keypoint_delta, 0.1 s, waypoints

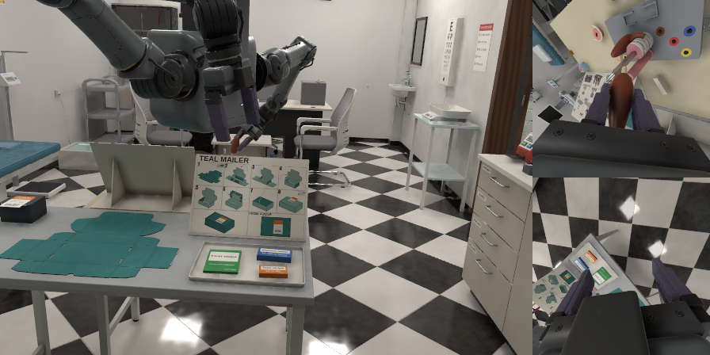R -49 164 903, 21 97 9, -52 19 -84, 94. L -118 463 2064, -66 73 -16, 66 47 -58, 36. Base. Camera 681, 1 28 96, 100 -4 0

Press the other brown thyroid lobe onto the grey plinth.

R500501500501499499501499499 L492526525497490489515512491 B500499500
